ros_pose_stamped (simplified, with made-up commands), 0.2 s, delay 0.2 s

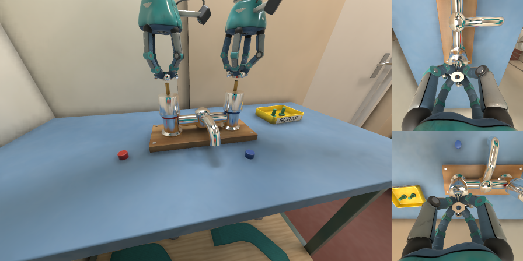R 501 -197 183, 0 -1 -100, 72 70 -1, 18, tips 0 -14 122, 16 0 122, 0 18 123, -15 0 123. L 504 -16 181, 0 1 -100, -73 -69 0, 18, tips 0 15 123, 15 0 123, 0 -16 123, -16 0 123. Base. Camera 166 -18 215, 85 -17 -50, -20 -98 0
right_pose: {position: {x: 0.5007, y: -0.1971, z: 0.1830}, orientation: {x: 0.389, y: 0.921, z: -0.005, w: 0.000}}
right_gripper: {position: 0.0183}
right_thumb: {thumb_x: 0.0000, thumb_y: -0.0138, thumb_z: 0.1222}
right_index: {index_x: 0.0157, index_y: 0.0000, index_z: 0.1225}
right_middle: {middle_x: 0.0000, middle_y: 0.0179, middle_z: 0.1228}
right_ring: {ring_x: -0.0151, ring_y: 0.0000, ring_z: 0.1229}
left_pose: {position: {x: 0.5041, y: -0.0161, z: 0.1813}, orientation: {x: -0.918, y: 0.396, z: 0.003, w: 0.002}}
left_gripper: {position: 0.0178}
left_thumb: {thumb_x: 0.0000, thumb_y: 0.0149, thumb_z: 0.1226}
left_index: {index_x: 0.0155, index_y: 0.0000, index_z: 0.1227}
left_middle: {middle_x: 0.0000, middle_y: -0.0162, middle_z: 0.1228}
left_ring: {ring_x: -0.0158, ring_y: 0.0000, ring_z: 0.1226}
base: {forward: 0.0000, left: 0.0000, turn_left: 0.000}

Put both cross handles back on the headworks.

right_pose: {position: {x: 0.5007, y: -0.1972, z: 0.1727}, orientation: {x: 0.389, y: 0.921, z: -0.005, w: 0.000}}
right_gripper: {position: 0.0037}
right_thumb: {thumb_x: 0.0000, thumb_y: -0.0015, thumb_z: 0.1153}
right_index: {index_x: -0.0043, index_y: 0.0010, index_z: 0.1115}
right_middle: {middle_x: 0.0000, middle_y: -0.0040, middle_z: 0.1107}
right_ring: {ring_x: 0.0050, ring_y: 0.0010, ring_z: 0.1119}
left_pose: {position: {x: 0.5046, y: -0.0159, z: 0.1713}, orientation: {x: -0.918, y: 0.396, z: 0.003, w: 0.002}}
left_gripper: {position: 0.0029}
left_thumb: {thumb_x: 0.0000, thumb_y: 0.0007, thumb_z: 0.1148}
left_index: {index_x: -0.0049, index_y: 0.0000, index_z: 0.1111}
left_middle: {middle_x: 0.0000, middle_y: 0.0050, middle_z: 0.1104}
left_ring: {ring_x: 0.0049, ring_y: 0.0000, ring_z: 0.1108}
base: {forward: -0.0001, left: 0.0000, turn_left: 0.000}
